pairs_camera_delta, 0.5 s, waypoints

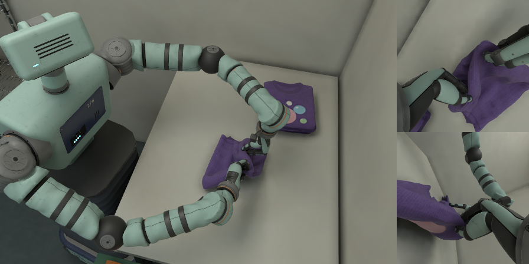R 143 129 1063, 53 12 84, 14 -99 5, 6, tips 14 33 103, 17 51 104, 4 53 104. L 161 62 1135, -67 24 70, -66 -63 -41, 0, tips 13 -30 106, 19 -42 106, 4 -42 107. Base. Camera 1018, 0 -62 -79

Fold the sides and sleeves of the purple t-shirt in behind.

R: position x=+2 y=+14 z=+3 grip=-6 thumb thumb_x=+0 thumb_y=+8 thumb_z=-3 index index_x=+0 index_y=-6 index_z=-2 middle middle_x=+0 middle_y=-2 middle_z=-1 | L: position x=+14 y=+11 z=+0 rotation rx=-0.4 ry=+1.6 rz=-0.9 thumb thumb_x=+0 thumb_y=-17 thumb_z=-6 index index_x=-2 index_y=+10 index_z=-4 middle middle_x=+0 middle_y=+6 middle_z=-3 | base forward=+0 left=+0 turn_left=+0.0
